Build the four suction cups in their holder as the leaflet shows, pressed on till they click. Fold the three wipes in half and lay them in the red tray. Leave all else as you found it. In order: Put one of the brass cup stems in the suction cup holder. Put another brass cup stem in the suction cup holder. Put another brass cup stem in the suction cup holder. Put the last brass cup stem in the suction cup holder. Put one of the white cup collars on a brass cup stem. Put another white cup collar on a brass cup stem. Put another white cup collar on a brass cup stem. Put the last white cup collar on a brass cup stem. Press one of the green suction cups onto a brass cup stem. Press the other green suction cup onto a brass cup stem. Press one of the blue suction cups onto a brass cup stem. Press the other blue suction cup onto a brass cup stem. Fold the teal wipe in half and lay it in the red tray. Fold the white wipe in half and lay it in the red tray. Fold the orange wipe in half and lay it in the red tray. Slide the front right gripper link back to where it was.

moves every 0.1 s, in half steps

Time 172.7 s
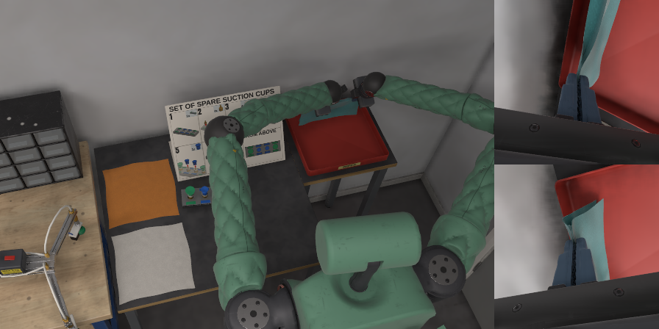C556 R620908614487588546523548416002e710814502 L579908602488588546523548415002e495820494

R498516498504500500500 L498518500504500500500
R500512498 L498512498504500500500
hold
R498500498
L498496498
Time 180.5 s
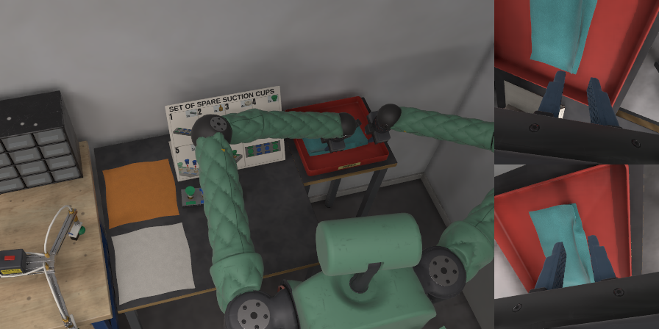C556 R631913571492594533525534409029e732819483 L589912560491594533524534409029e486815492

R484496480496500502503 L486496480498500498503
R475496473496500500500 L475496473496500500500
R468494466494500499504 L470496466494500499504
R461496455492500499500 L461498457494500497500e469504492
R456496446492500497500 L454498448492500497500
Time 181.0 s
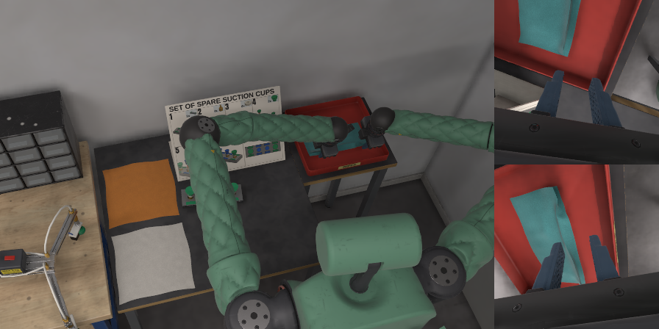C556 R623913563492596528525529407033e731819485 L581912551492595529525530408033e478814489

R449496439492500497500 L447496437490500497500
R442496432490498497504e466492534 L442496432488500497504
R437496426488498497500e461490538 L434498428488500497500
R435496426488500497500e455490541 L435498426488500497500
R435496426486500496500 L435498426488500499500
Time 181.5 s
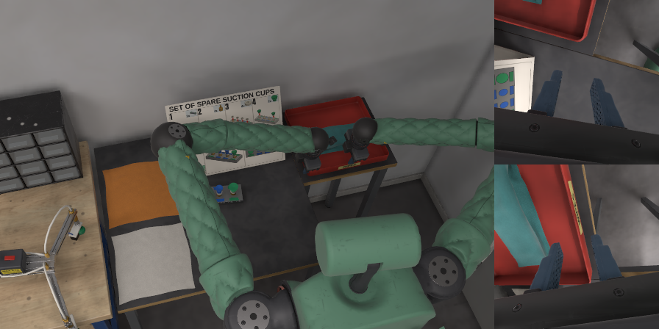C556 R607912544495598519526520405037e723816492 L566912533495598519526520405037e459813482

R436496428486500496504 L437496426486500498504e441500471
R437496426488500497500 L435496426486498496500
R435496424488500497500 L435496426488498497500
R435496426488500497500e438498545 L433498425488500497500
R434496428488500499503e438496543 L434498430488500499503
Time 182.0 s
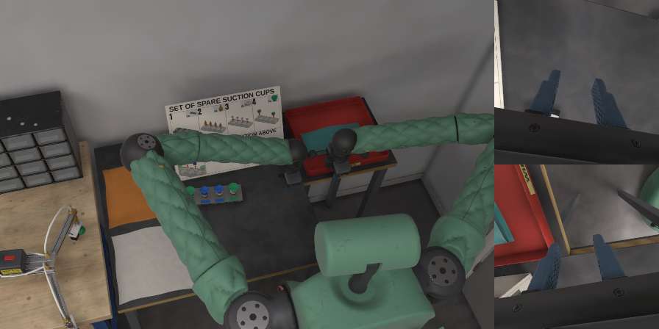C556 R590912525498600508526508404044e710814502 L548912514498600509526509404044e440812471

R432496431490500499500e432498544 L430498431488500499500
R429498435490500497500e424502547 L431498435490500497500
R429500439492500497500e418504546 L429500439492500497500
R425498440494500499500e414504544 L423500440494500499500
R422498446496500500500 L420500444494500499500
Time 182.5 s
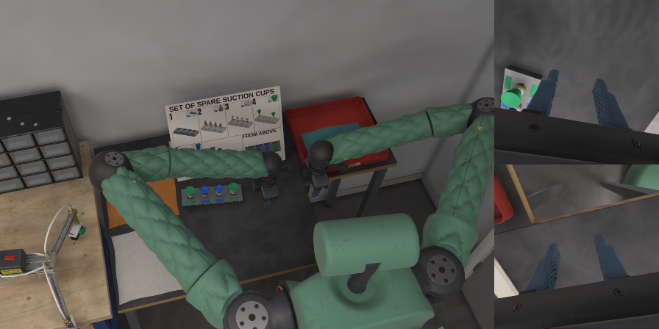C556 R571912509500600501526501403044e691813513 L529913498500600502527502404044e421812456

R420500448496500500503 L420500448496500500503e436504432
R415500451 L417500452e438502428
R415500455 L417500456e442504427
R415500457 L413502457e439508418
R415500457 L413502457e442510414
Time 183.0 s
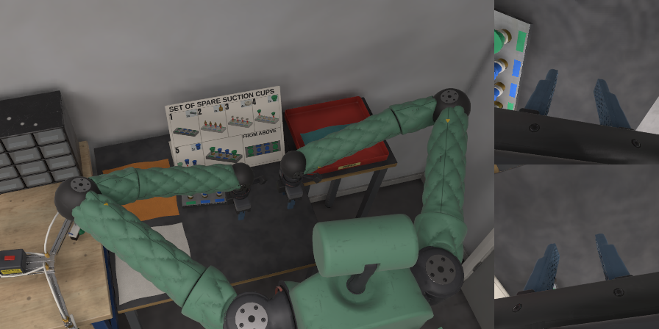C556 R549913497500600500526500403047e667814522 L506914486501600501526500404047e403812435

R415502457 L415502457e446510413
R415502457 L416500460e450510411
R418500460 L416502460e457514410
R417500458 L417502458e457514404
R418500460 L418502458e465514407
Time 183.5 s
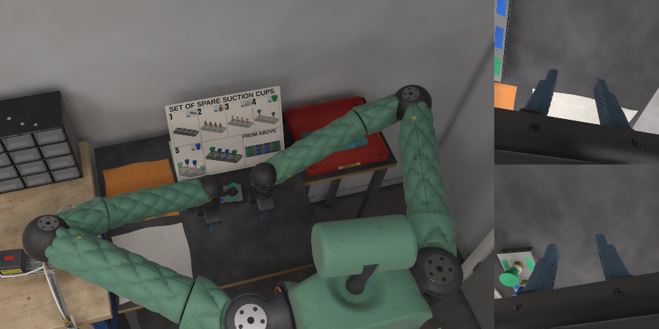C556 R525914486500600500526500403047e639816527 L483915475501600500526500404047e389815407

R418502460 L418500460e467514403
R418502460 L416500460e472520400
R418500458 L416500460e476522398
R418500458 L418502460e479534395
R418500460 L418500460e485542395
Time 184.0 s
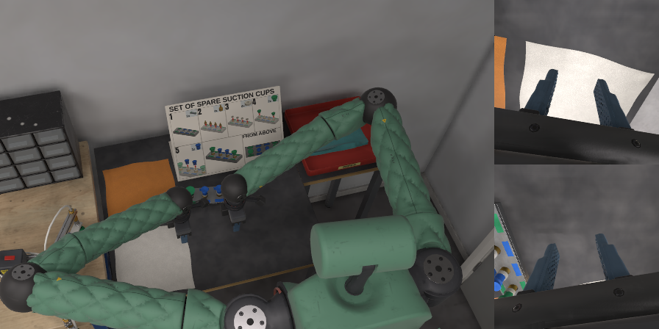C556 R502915476500600499526499403047e614819526 L460916464501600500526500404047e381820377

R416502460 L417500458
R418502460 L418502458
R420502458 L420502460
R418498460 L420500460
R416500460e405514468 L416502460
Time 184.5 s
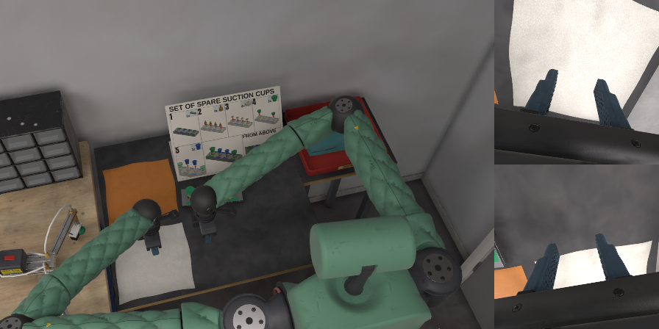C556 R479915465500600499526499403047e590822521 L437917454501600500526500404047e380828348

R420506460e409516467 L418506460
R430514465e421526468 L430514465
R443522473 L445522473
R460534481 L460532481
R469534488 L469534488
